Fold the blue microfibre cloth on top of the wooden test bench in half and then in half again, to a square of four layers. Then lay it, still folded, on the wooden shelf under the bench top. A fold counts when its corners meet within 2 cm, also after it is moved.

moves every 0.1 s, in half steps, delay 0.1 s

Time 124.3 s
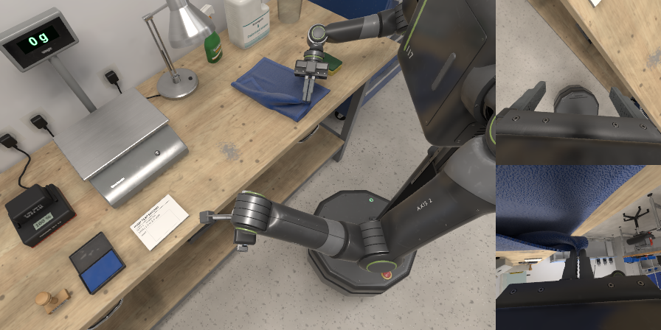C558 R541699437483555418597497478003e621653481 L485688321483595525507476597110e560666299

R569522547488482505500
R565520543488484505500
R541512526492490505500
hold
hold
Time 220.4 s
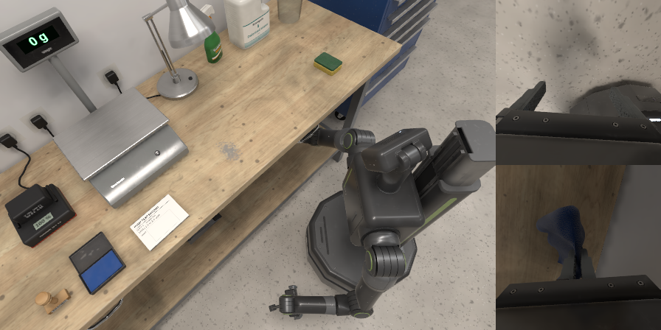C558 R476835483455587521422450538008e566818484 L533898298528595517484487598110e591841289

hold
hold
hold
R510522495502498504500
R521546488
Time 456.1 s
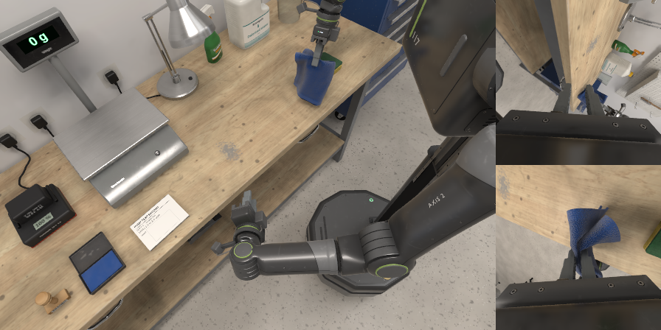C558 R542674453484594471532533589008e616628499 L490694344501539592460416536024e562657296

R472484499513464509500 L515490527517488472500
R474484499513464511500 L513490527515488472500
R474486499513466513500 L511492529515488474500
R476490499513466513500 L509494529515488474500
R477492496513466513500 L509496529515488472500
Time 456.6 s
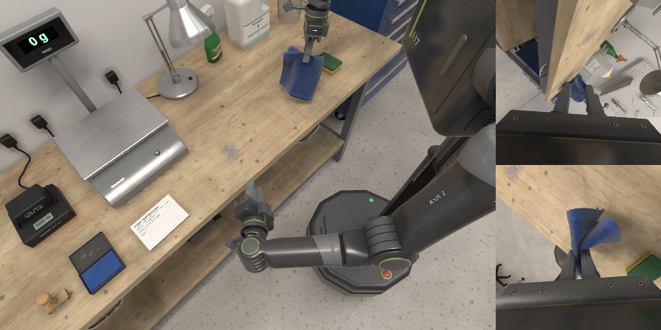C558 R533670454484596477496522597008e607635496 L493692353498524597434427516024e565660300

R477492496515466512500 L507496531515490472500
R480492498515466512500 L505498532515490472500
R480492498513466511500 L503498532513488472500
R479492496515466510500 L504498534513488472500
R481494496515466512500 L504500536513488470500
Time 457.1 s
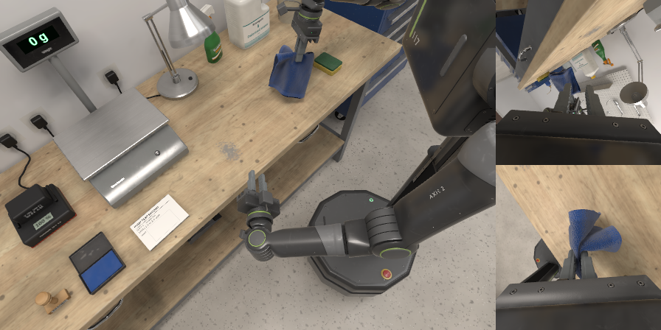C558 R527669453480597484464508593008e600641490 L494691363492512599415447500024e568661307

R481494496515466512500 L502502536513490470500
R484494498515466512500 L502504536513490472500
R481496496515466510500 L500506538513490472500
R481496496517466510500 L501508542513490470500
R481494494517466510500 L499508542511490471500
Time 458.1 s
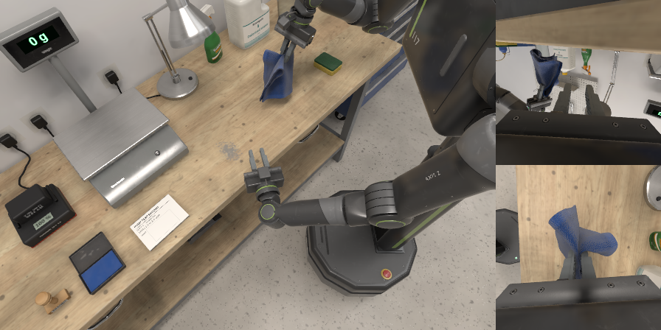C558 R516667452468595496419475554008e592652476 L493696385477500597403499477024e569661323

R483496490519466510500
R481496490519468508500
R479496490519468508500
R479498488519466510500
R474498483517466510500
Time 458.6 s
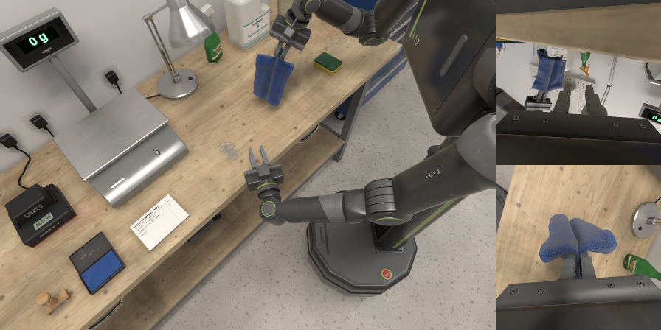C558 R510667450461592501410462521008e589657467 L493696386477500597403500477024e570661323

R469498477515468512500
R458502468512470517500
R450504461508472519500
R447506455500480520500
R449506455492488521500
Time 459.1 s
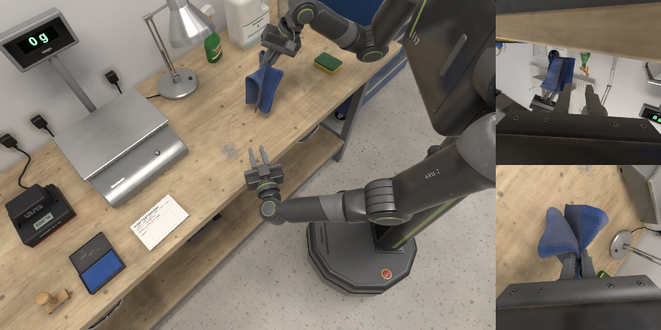C558 R497668441447585497415447492008e586662453 L493696386477500597403500477024e570661323

R469502471494494515500
R491498489
hold
hold
hold
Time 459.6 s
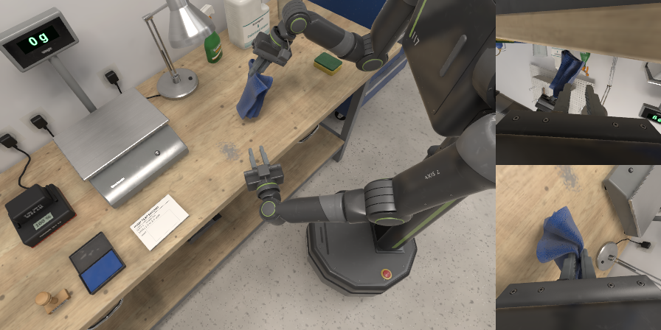C558 R492669438442582493419442492008e585663449 L493696386477500597403500477024e570661323

hold
L502498496
R502498496 L501498494
hold
L502498498
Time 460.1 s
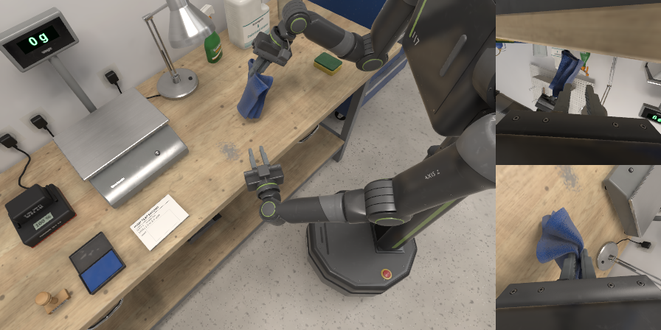C558 R492669437443582493419442492008e585663449 L493696385477500597403500477024e570661322

hold
hold
hold
hold
hold
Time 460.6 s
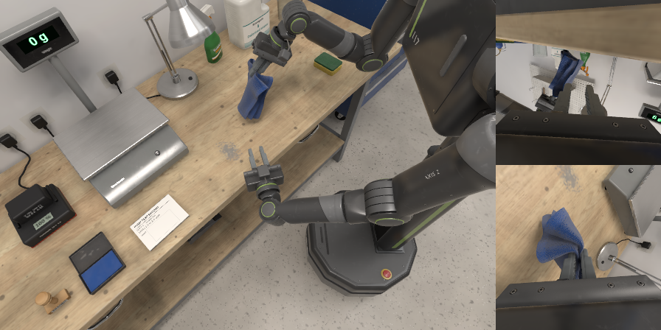C558 R492669437443582493419442492008e585663449 L493696385477500597403500477024e570661322

hold
hold
hold
hold
hold
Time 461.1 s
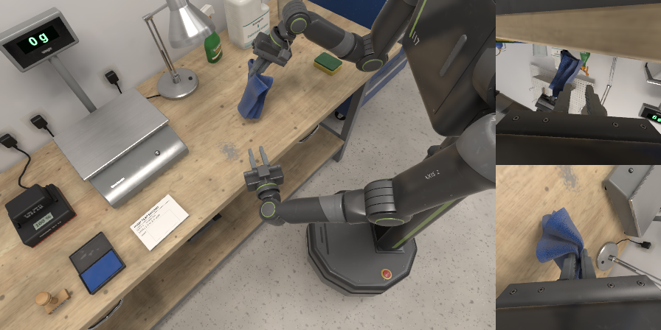C558 R492669437443582493419442492008e585663449 L493696385477500597403500477024e570661322

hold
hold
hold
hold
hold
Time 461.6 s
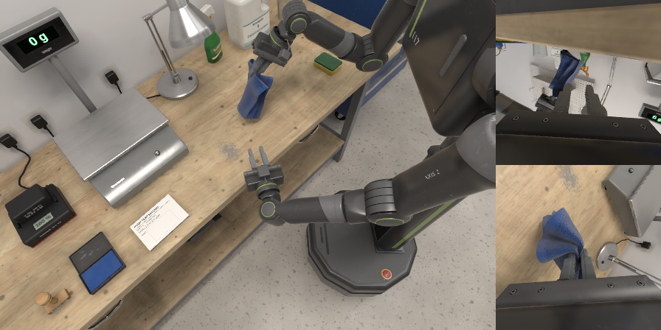C558 R492669437443582493419442492008e585663449 L493696385477500597403500477024e570661322

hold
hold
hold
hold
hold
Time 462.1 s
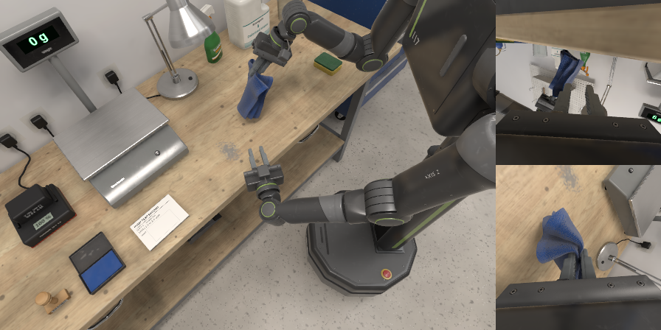C558 R492669437443582493419442492008e585663449 L493696385477500597403500477024e570661322

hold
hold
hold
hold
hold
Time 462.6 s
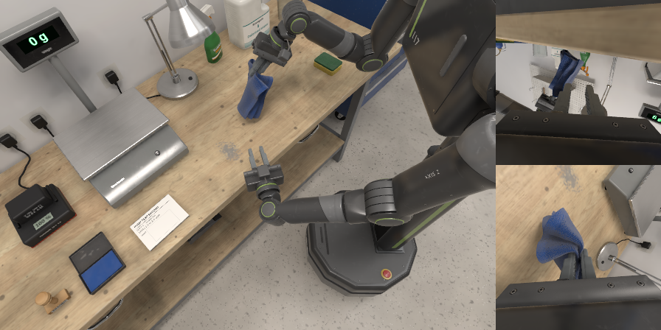C558 R492669437443582493419442492008e585663449 L493696385477500597403500477024e570661322

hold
R492496499512498497500
R482492500525496493500
R478492498531496491500
R480492498533498488500
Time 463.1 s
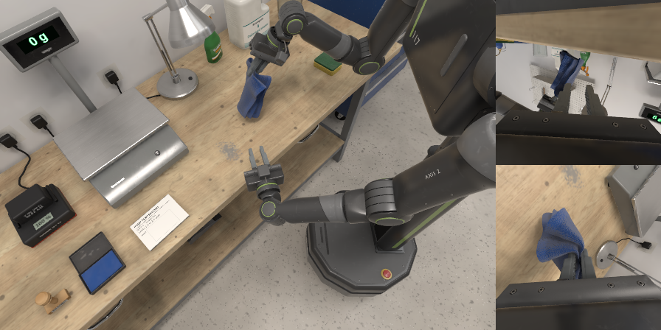C558 R489668438447585504416448482008e578663441 L493696385477500597403500477024e570661322

R480492498533498486500
R482492498531498487500
R482494500531498489500
R480494500531496489500
R480492500531496487500
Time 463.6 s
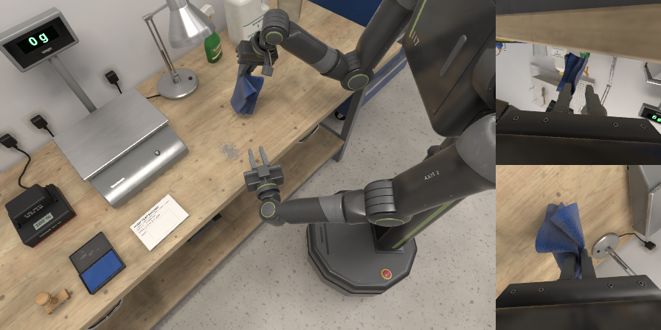C558 R483667438456586526412464469008e567660425 L493696385477500597403500477024e570661322

R480492500529498487500
R490494499519498492500
hold
R504498502
hold
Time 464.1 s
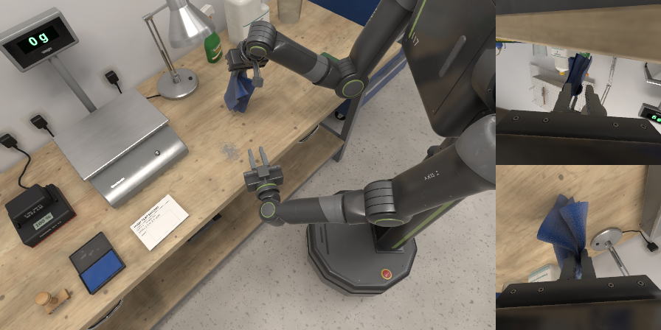C558 R480666438462583540410476463008e563658419 L493696385477500597403500477024e570661322

hold
R500498500502500498500
hold
hold
hold
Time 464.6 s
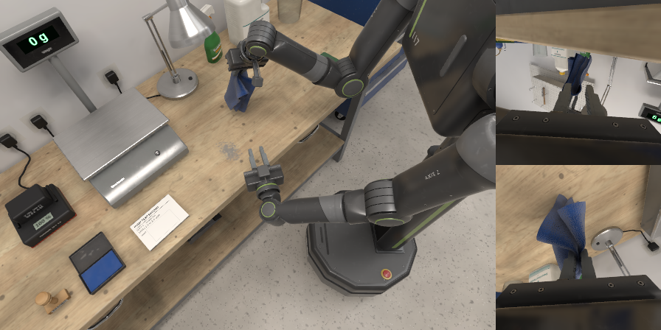C558 R479666438462583540410477463008e563658419 L493696385477500597403500477024e570661322

hold
hold
hold
hold
hold
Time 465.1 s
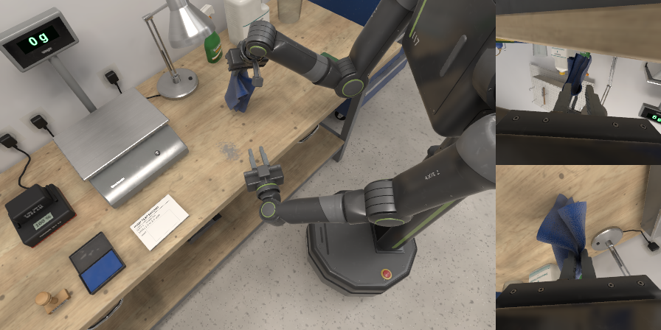C558 R480666438462583540410477463008e563658419 L493696385477500597403500477024e570661322

hold
hold
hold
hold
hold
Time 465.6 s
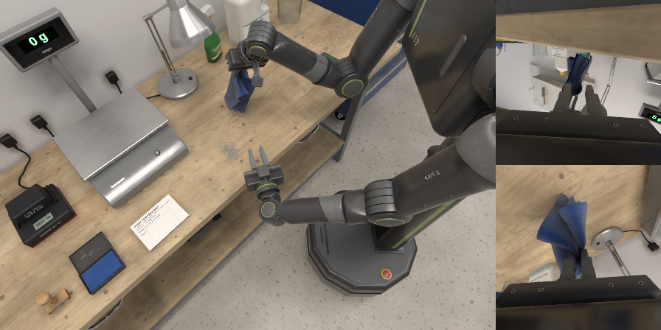C558 R480666438462583540410477463008e563658419 L493696385477500597403500477024e570661322

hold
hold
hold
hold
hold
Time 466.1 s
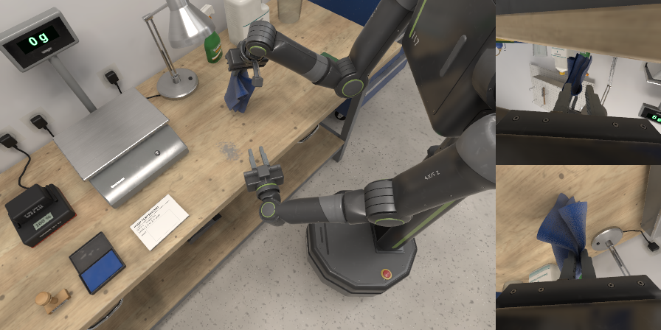C558 R480666438462583540410477463008e563658419 L493696385477500597403500477024e570661322

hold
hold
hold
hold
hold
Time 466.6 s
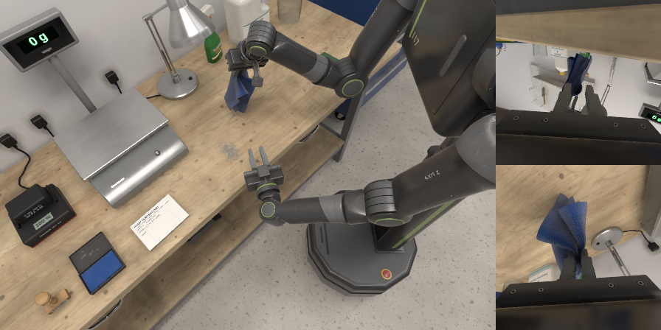C558 R480666438462583540410477463008e563658419 L493696385477500597403500477024e570661322

R511520509502500498500
R518540518502500496500
R521542524
R523538526498498500500
R525536527494496505500
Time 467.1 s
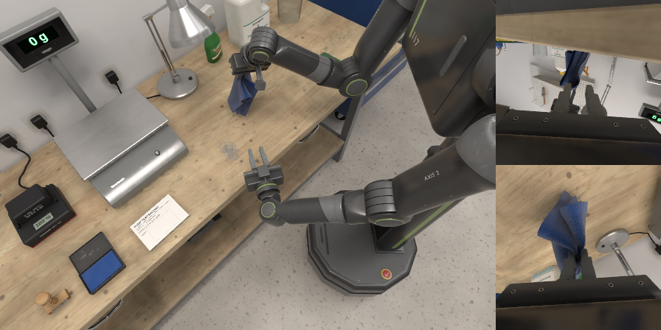C558 R483674442463584540410478463008e569661423 L493696385477500597403500477024e570661322

R528532531489494507500
R532528535485492512500
R532524533481490514500
R522514520487492509500
hold
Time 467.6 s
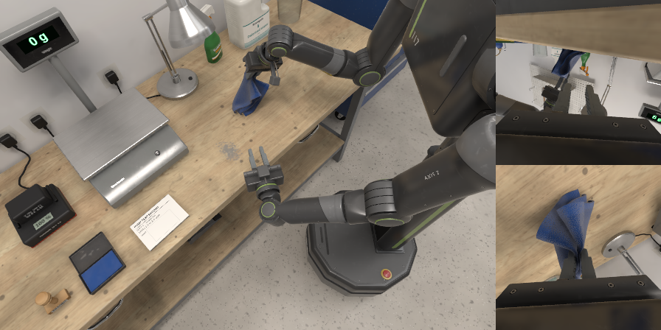C558 R490682451454584527414465461008e584664439 L493696385477500597403500477024e570661322

hold
R500496496500500502500
hold
hold
hold
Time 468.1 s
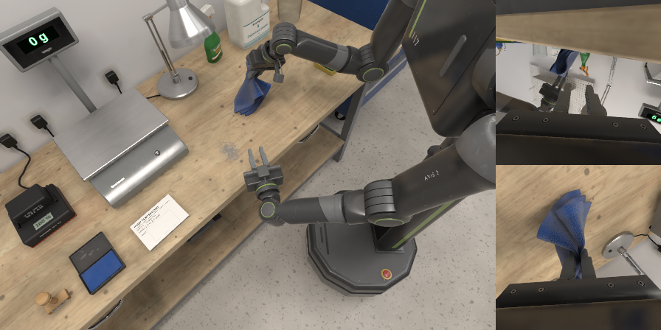C558 R490682451453584526415464461008e584664439 L493696385477500597403500477024e570661322

hold
hold
hold
hold
hold
hold
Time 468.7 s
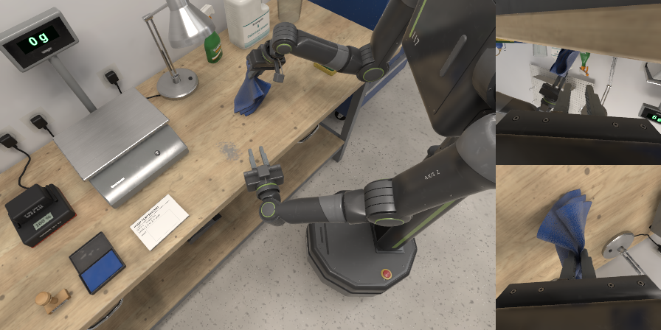C558 R491682451453584526415464461008e584664439 L493696385477500597403500477024e570661322

hold
R519500504488498501500
R537500508474498501500
R545500511468496501500
R545502511470496501500
R543504509470498503500
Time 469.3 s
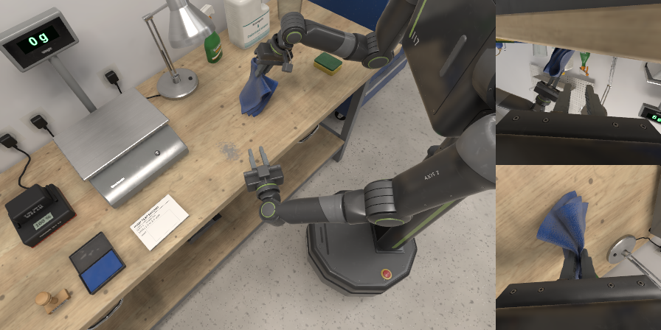C558 R500683454452587505416456469008e593661457 L493696385477500597403500477024e570661322

R541506508471498507500
R541508508471498511500
R539506508471498513500
R526502503483498510500
R510500499494500505500
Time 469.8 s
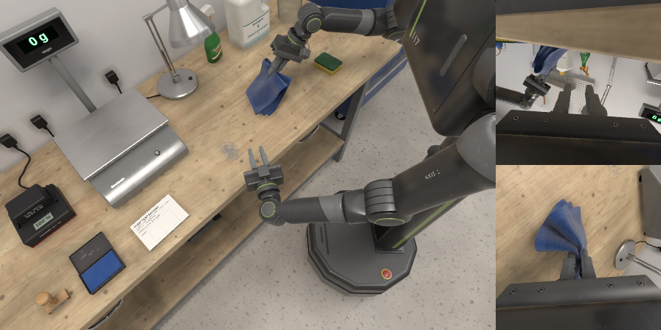C558 R509685456445583486420444479008e610652474 L493696385477500597403500477024e569661322

R500498496
hold
hold
hold
hold
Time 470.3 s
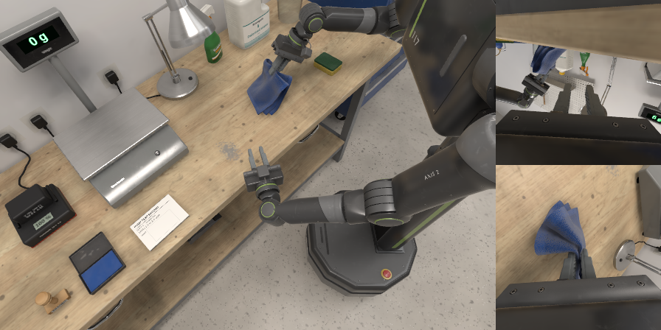C558 R508685456445583486420444479008e610652474 L493696385477500597403500477024e569661322

hold
hold
R523510506497498508500 L513498513
R544522515494496515500 L525498529
R554528520494494519500 L532498537
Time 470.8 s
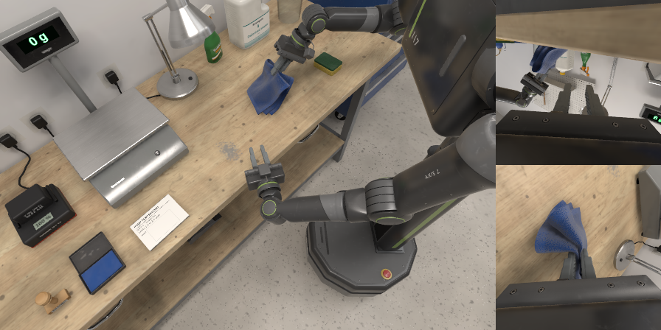C558 R514688458440578483424438479008e618649477 L496696389477500597403500477024e572662325

R554528518494494517500 L532498537
R552528517496494515500 L528500535
R546528517496494515500 L523500530
R544532517495494513500 L514498515
R544530515497494510500
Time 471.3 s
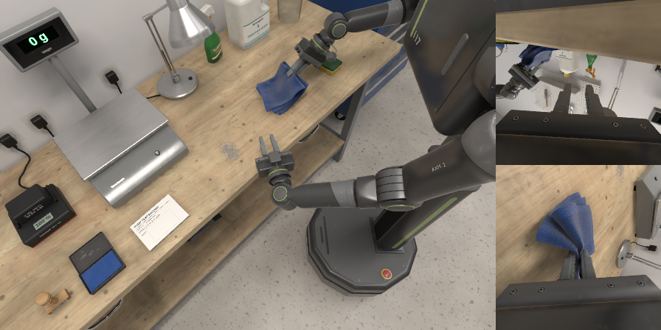C558 R528697463433570476434428478008e634640479 L502696397476500597403500476024e578662331

R529516509 L502498498
hold
R502498498
hold
hold
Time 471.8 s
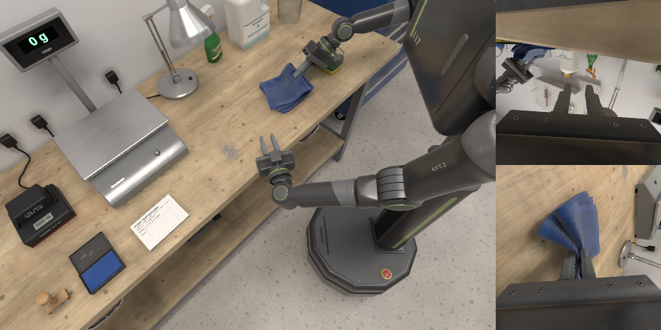C558 R530699464432569475435428477008e637639479 L502696397477500597403500477024e578662331

hold
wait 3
R512508503498498504500
R525518509499496508500
R532522513499494508500
R534520512499496506500
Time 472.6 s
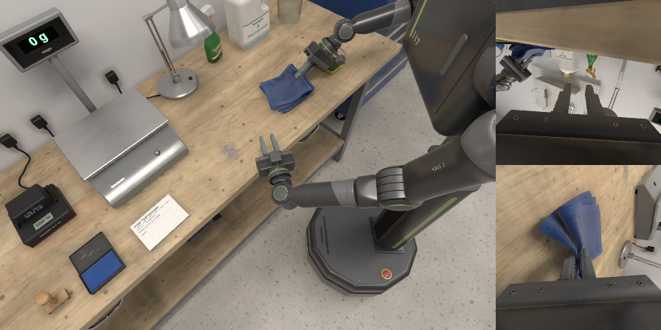C558 R533701466430567473438425476008e640637479 L502696397477500597403500477024e578662331

R531520511499496506500
R527520509499496506500
R517512504
R506502501500498502500
hold
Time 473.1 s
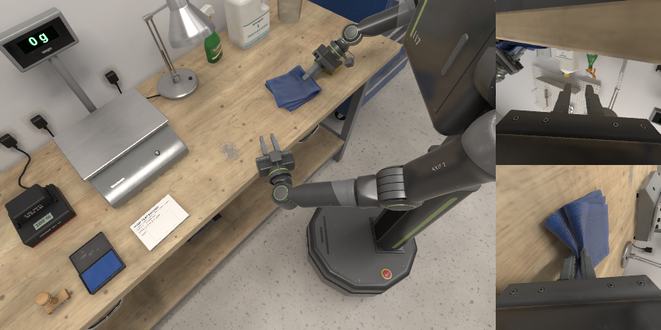C558 R539706469429564471441423476008e642636478 L502696397477500597403500477024e578662331

hold
hold
hold
R501496494
hold
hold
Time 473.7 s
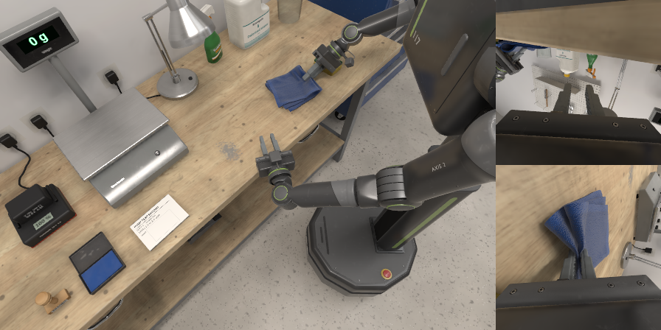C558 R539706469429564470441423475008e642636478 L502696397477500597403500477024e578662331

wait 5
R500494496 L499498494500498502500
R489484495502500500500 L481496470499492508500
R479472494 L460492444495486513500
R475466491502502498500 L448492431492482515500
R475464489502502496500 L445492434492482515500
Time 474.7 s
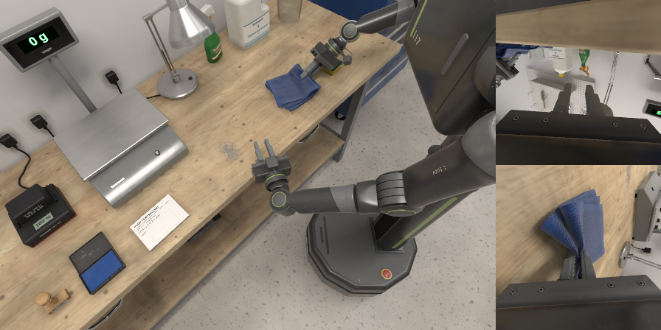C558 R535701467430566472439425475008e641635480 L492695386466502594406489466024e577662326

R476462486501502494500 L445492438492484515500
R476458486503502494500 L445494440492484515500
R474456487503502494500 L443496442489484513500
R474456485503502492500 L442496444489486511500
R476456484505502489500 L438498446489486511500
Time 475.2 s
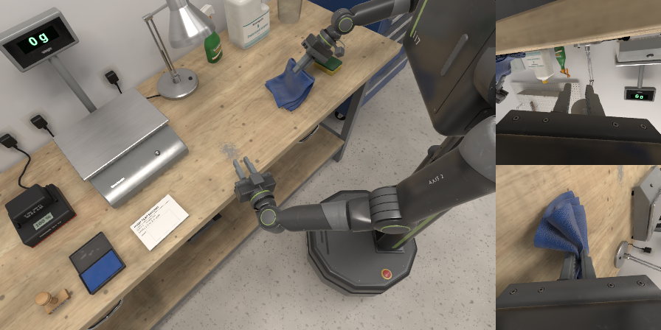C558 R527690464435572475433431474008e635634485 L476694370453505588414474456024e569662316

R476452482505504489500 L436500447487486511500
R476450479505504487500 L436500451487488509500
R475448475506504483500 L435498453487488509500
R475446473506504481500 L433500453485488508500
R475442471506504481500 L431500455485488508500
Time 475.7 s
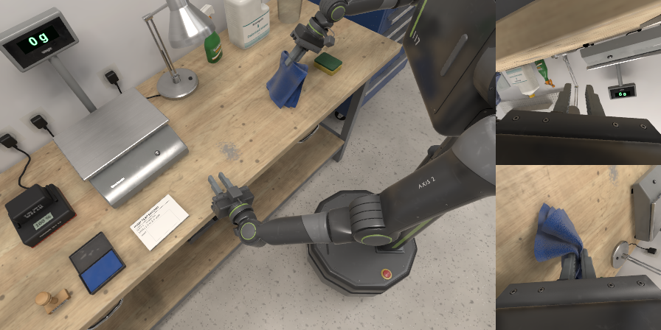C558 R520676458445582482423442474008e622637489 L457694357443511581422461451024e556656310

R474440469508506479500 L429500457483490508500
R477444470504512477500 L434502463483490506500
R488464481484540480500 L459500474
R499486492464572482500
R508498497454588485500
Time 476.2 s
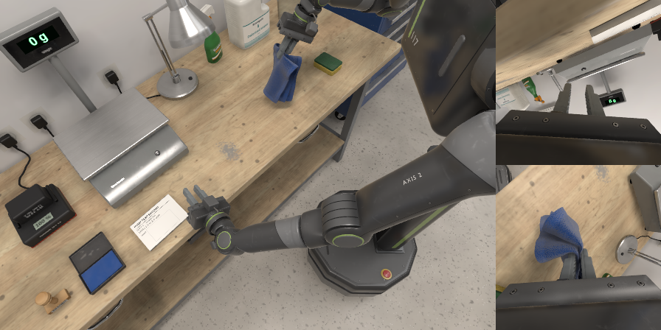C558 R515666453455588487411457515008e603643488 L444695351438516577427454450024e542649308

R508498499452592487500
R504498500452594485500
R500500498452594485500
R498500498452592485500
R502498498452592485500
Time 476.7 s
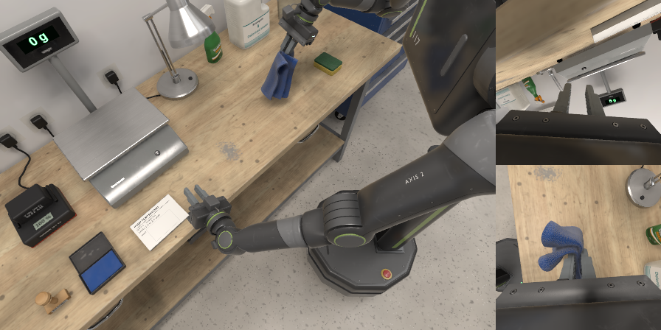C558 R515666453455588486457492590008e603643488 L445695351438516576427454450024e543649308

R504498498454592487500
R504498498454594487500
R504498498452594485500
R502498498452592487500
R502498500452592487500
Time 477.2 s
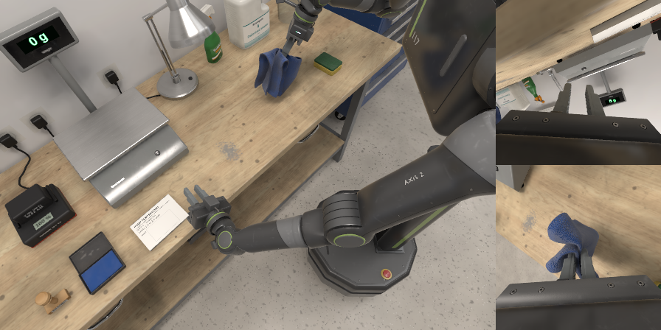C558 R516666453455588487541534585008e603643487 L445695351438516576427453450024e543649308

R502498498452592487500
R502498498452592485500
R499498492456586487500
R474498469472554497500
R449496441487520507500
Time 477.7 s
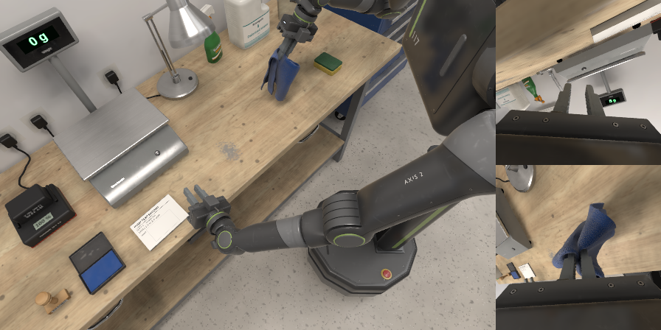C558 R512666449453587486583549525008e601647483 L445695351438516576427453450024e543649308

R438498428495504511500
R438498424497500508500
R440498426499500506500
R442496428
R444496426500498500500
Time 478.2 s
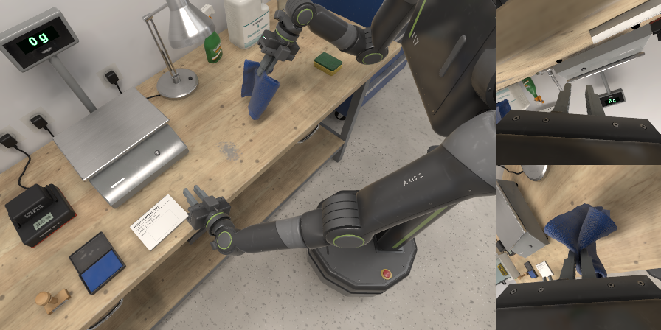C558 R495666431448584484581554524008e583662449 L445695351438516576427454450024e543649308

R443498424502494498500
R445500423503486494500
R445498423507480487500
R446498425508474483500
R446500425508470481500
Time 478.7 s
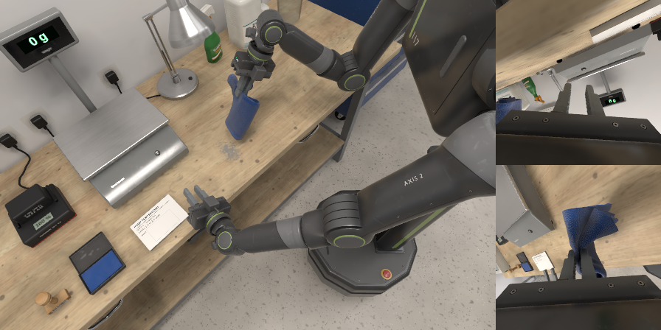C558 R478667408462590481580543542008e562659424 L445695350438516576427454450024e543649308

R444502428508472481500
R440500432510474483500
R437500436510476481500
R435502439510478481500
R436504445508480481500
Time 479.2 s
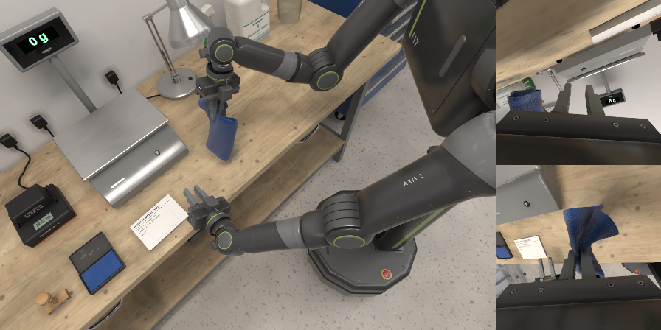C558 R461668391482597483575525561008e538643414 L445695350438516576427454450024e543649308

R439504452508482483500
R457502470507488489500
R485498490
R502498502
hold
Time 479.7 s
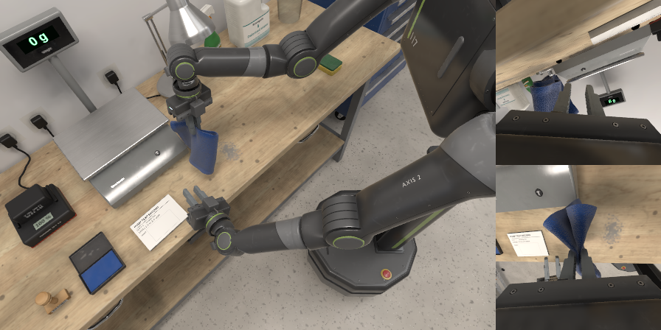C558 R452669384492599485571516568008e526630411 L445695350438516577427453450024e543649308

R504498504500498498500
hold
L502496502
L504496504
hold
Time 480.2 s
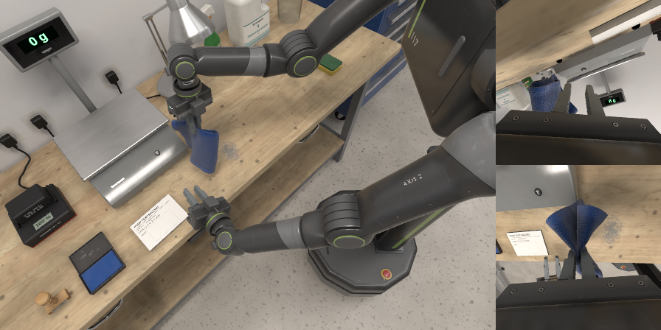C558 R451669384493599485571516569008e525629411 L445695351438516577427454450024e543649308

L506494503
hold
L504496502
hold
hold
